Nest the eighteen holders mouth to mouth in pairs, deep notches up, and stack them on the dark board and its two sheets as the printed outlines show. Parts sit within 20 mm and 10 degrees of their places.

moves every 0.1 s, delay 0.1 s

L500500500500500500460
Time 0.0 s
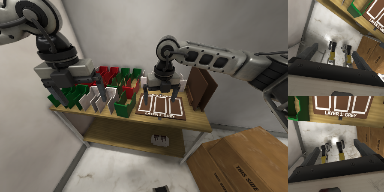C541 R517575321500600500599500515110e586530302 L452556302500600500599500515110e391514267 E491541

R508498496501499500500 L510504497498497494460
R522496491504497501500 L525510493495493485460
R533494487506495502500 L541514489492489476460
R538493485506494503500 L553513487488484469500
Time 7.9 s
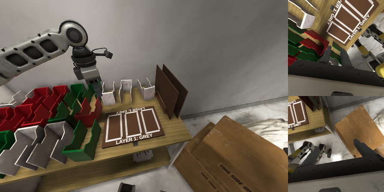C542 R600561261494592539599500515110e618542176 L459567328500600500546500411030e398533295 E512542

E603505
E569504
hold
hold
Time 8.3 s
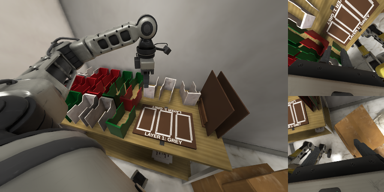C543 R607561217510592538596500473110e588541133 L505566336500600500506500400030e436532331 E536543

hold
hold
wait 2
L487504501500493500500
L472509502500485500500
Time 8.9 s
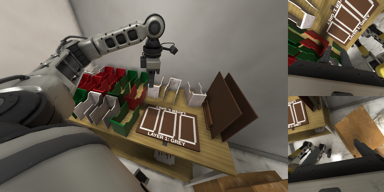C543 R607561214512592537595500470110e585541130 L508566336500600500504500400030e437532332 E538543

L458514503500479500500
L450517503500474500500
L446518504500472500500
L444518504500471500500
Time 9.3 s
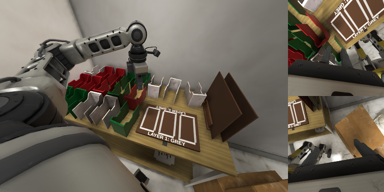C543 R607561214511592537596500470110e585541130 L489573337500600500537500407030e416533323 E538543

L444519504500471500500
L444519503500471500500
L444519504500471500500
L445519504500471501500
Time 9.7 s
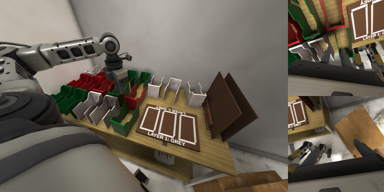C543 R607561214511592537595500470110e585541130 L468580339500600500569500428030e401530310 E538543

L447519504500472501500e477489462
L452519503500475500486e483492467
L461519502500483500500e489495476
L472519502500492500500
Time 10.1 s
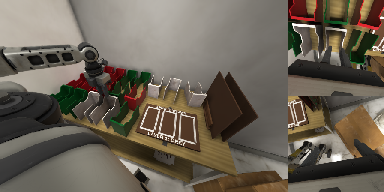C543 R607561214512592537595500470110e585541130 L443589341500600500594500465016e390525291 E538543

L484516502500497500500
L494511500
L499506500
L500503500
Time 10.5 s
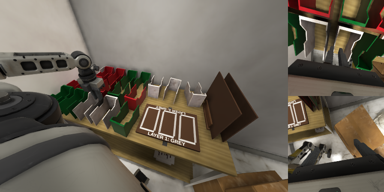C543 R607561214512592537595500470110e585541130 L437596341500600500595500470016e389524289 E538543

hold
hold
L499507502
L498515504500501500500
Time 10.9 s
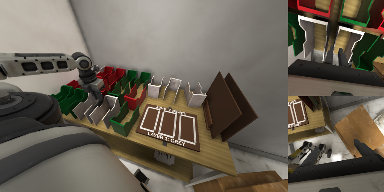C543 R607561214512592537595500470110e585541130 L437596341500600500595500470016e389524289 E538543

L499523504
L500528501
L500529500
L500526500
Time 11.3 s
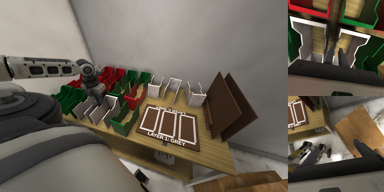C543 R607561214512592537595500470110e585541130 L436605342500600500595500469016e390525292 E538543

L500519500
L500511500
L500506500
L500503500
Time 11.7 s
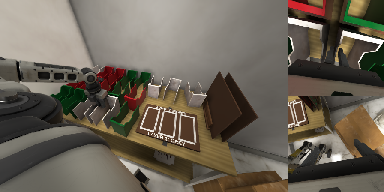C543 R607561214512592537595500470110e585541130 L436614342500600500595500469016e392526295 E538543

hold
L500500500
L500500500500500500484
hold
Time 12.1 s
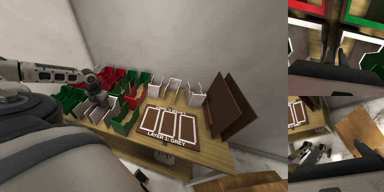C543 R607561214512592537595500470110e585541130 L436615342500600500595500469016e392526296 E538543

hold
hold
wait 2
L500485500
L500470500
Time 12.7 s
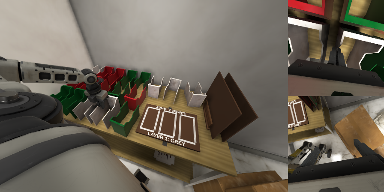C543 R607561214512592537595500470110e585541130 L436613342500600500595500469003e392526295 E538543

L501458500e493498485
L500451500
L500448500
L503450500
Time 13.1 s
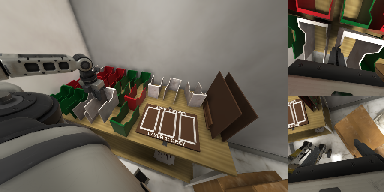C543 R607561214512592537595500470110e585541130 L436592342500600500595500469003e389524289 E538543

L515457500
L530466500
L543482500
L551495499
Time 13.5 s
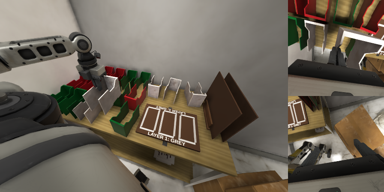C543 R607561214512592537595500470110e585541130 L445578342500600500595500469003e390525292 E538543

L554501498
L555502499
L555502499
L554502499
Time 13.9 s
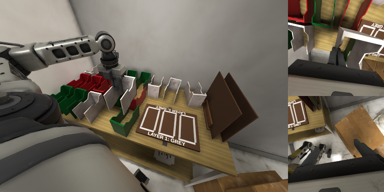C543 R607561214512592537595500470110e585541130 L471579341499600500595501469003e405532314 E538543

L554503499e540511534
L554505498e545507531
L551512499e543510525
L546520499e540514519
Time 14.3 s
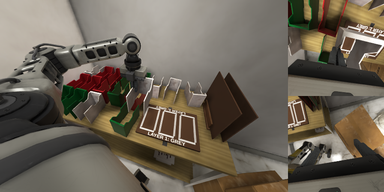C543 R607561214512592537595500470110e585541130 L494582341499600500595501469003e424537327 E538543

L534527499e531513512
L522531499e519511506
L510525499
L503515500
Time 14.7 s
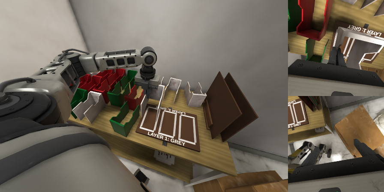C543 R607561214512592537595500470110e585541130 L505593340499600500595501469003e433541331 E538543

L500507500
L500503500
hold
hold
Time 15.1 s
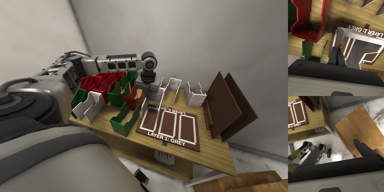C543 R607561214512592537595500470110e585541130 L505596340500600500595500469003e434542330 E538543

hold
L500503500499500500500
L501508501
L501516501499500499500
L500523500
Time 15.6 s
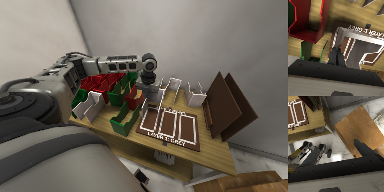C543 R607561214512592537595500470110e585541130 L505600341500600499595500469003e434544330 E538543

L500527500
L500526500
L500519499
L500510499
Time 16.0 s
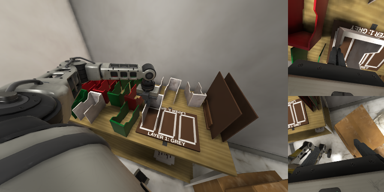C543 R607561214512592537595500470110e585541130 L505610340500600499595499469003e434548330 E538543

L501504500
L500503500500499500511
hold
hold
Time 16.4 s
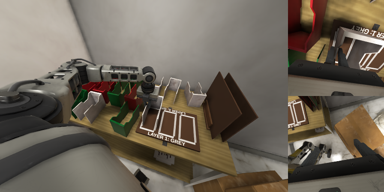C543 R607561214512592537595500470110e585541130 L505612340500600499595499470014e434548330 E538543

hold
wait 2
L500490500
L500478500
L500467501
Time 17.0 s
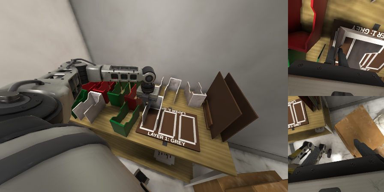C543 R607561214512592537595500470110e585541130 L505609340500600499595499470014e434547330 E538543

L501462502500502500506
L504463511500509500500
L507470520500518500500
L508483525500527500500
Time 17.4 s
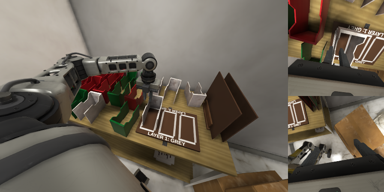C543 R607561214512592537595500470110e585541130 L506595343500600499593499464020e435543331 E538543

L508493527500534500500e515495505
L509498527500537500500e516495505
L509500527501537500500e515496504
L509501527501537500500
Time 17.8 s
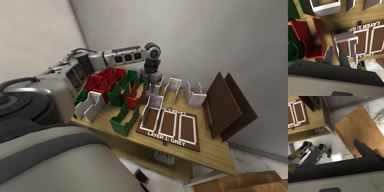C543 R607561214512592537595500470110e585541130 L510590355500600498562499422020e443540333 E538543

L508500527501538500500
L508501527501538500500
L508501527501537500500
L509501526501536500500
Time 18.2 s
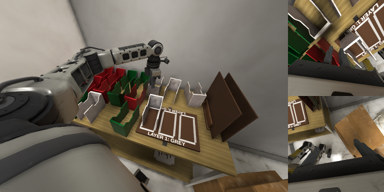C543 R607561214512592537595500470110e585541130 L513591365500600499518499402020e449540334 E538543

L508503525500534499500
L508506524500526499500
L507508523501516500500
L505509515501507500500
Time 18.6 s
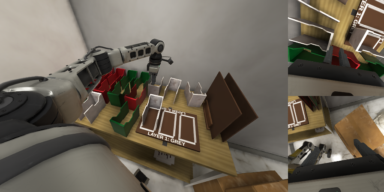C543 R607561214512592537595500470110e585541130 L517592376500600499471499404020e458540335 E538543

L502509507501502500500
L500507503
L500504501
hold
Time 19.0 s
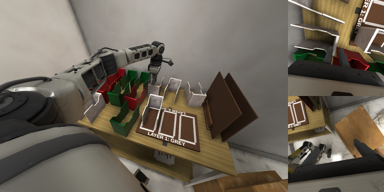C543 R607561214512592537595500470110e585541130 L518596381500600500465500406020e462541335 E538543

hold
L500500500
hold
L500502500
L500510500
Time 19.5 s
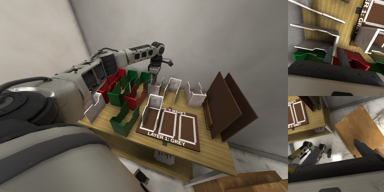C543 R607561214512592537595500470110e585541130 L518596381500600500465500406020e462541335 E538543

L499519500
L499523500
L499522500
L500516500e502502500
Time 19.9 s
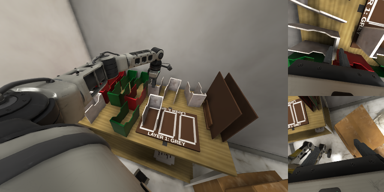C543 R607561214512592537595500470110e585541130 L518605381500600500465500406020e463545334 E538543

L500509500e501500500
L500503501
L500502500
L500502500
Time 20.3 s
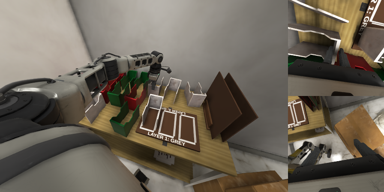C543 R607561214512592537595500470110e585541130 L518608381500600500465500406020e463545334 E538543

hold
hold
L500500500499500500480
hold
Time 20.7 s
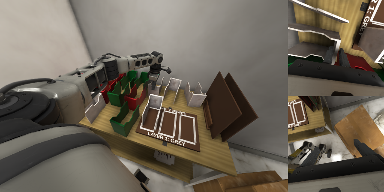C543 R607561214512592537595500470110e585541130 L518608381500600500465500406011e464546334 E538543

hold
hold
hold
hold
L500485500
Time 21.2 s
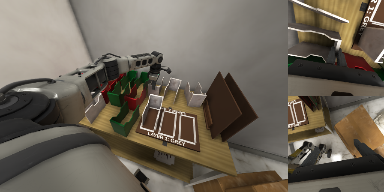C543 R607561214512592537595500470110e585541130 L518608381500600500465500406008e464546334 E538543

L500469500
L500456500
L500451500
L500448500
